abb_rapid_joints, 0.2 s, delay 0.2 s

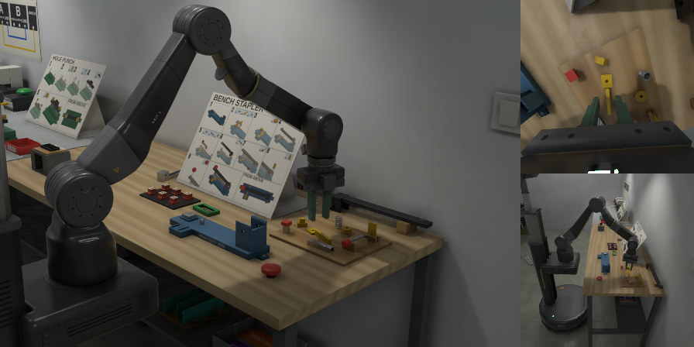R joints 14 48 73 0 59 94, 598 -202 67, 0 0 -100, 95 -32 0, 28. Torso joints 413. Base. Camera -596 -1212 668, 67 68 -30, 72 -70 2
MoveAbsJ [14.1,47.8,73.1,0.2,58.8,94.2], vmax, fine, tool0;
g_MoveTo 27.9;
Set_torso [412.8];
Set_base [0.0,0.0,0.0];

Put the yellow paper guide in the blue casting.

MoveAbsJ [14.0,50.7,74.1,-0.1,54.8,95.2], vmax, fine, tool0;
